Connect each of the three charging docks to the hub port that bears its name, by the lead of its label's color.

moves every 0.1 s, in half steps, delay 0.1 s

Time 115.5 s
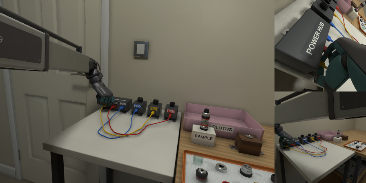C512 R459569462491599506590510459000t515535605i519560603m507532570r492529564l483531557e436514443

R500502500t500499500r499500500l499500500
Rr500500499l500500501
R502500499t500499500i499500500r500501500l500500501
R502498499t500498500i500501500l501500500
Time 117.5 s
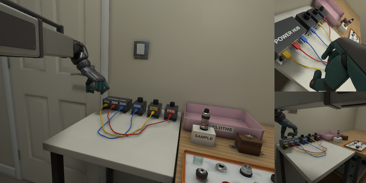C512 R453547442497600502598504480016t517523604i517572605m506536587r492531578l482532570e427496419

R487462457t498489506i499508507
R490472467t499488512i499511513
R495484481t500490513i500511513
R501494494t500490510i500512508
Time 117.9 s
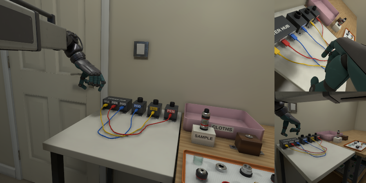C512 R450540433497600502598504480036t515510614i515585616m506536587r492531578l482532570e424489409

Rt500489505i500510502
R501500502t501489502i500510499
Rt501488501i500509498
hold
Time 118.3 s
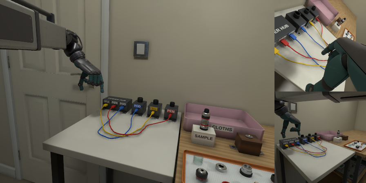C512 R450539433497600502598504480056t516497622i515599620m506536587r492531578l482532570e424489409

Rt499495500
hold
hold
hold
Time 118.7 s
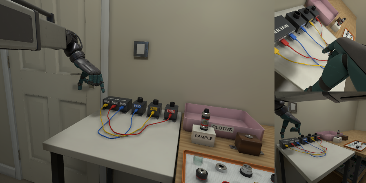C512 R450539433497600502598504480065t515490622i515603619m506536587r492531578l482532570e424489409

hold
hold
hold
hold
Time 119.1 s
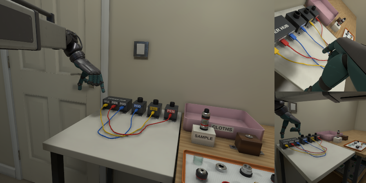C512 R450539433497600502598504480065t515490622i515603619m506536587r492531578l482532570e424489409

done
